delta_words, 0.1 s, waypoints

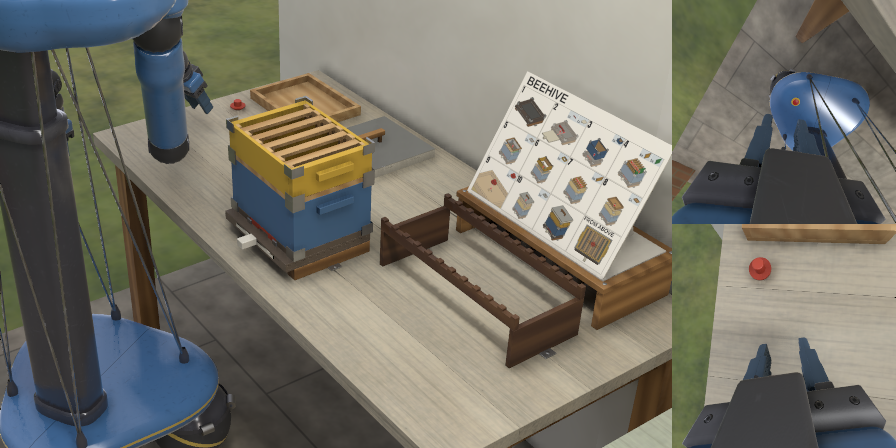R -352 1301 2592, 31 88 36, 76 0 -65, 40. L -709 1375 2409, 0 100 1, 90 1 -44, 32. Base. Camera 1381, 0 54 84, 100 -1 0

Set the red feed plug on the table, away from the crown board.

R down 7 tipaway 0 L down 7 tipaway 0 B501500500
